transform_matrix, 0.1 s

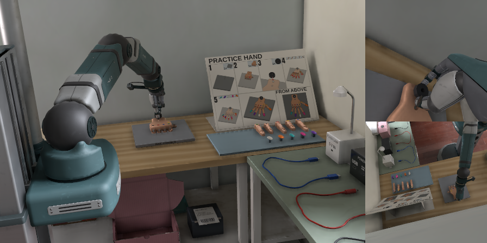R 330 720 55, 0 0 -100, 37 93 0, 13, tips 12 28 124, 18 66 126, 6 45 70. Base. Camera 169 -954 591, 14 94 -32, 98 -17 -6
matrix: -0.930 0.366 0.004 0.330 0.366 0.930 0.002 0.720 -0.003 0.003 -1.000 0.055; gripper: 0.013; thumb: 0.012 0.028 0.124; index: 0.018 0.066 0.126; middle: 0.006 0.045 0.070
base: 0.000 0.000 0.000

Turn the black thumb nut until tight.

matrix: -0.931 0.366 0.002 0.330 0.366 0.931 0.002 0.720 -0.002 0.002 -1.000 0.056; gripper: 0.000; thumb: 0.016 0.027 0.124; index: 0.015 0.066 0.126
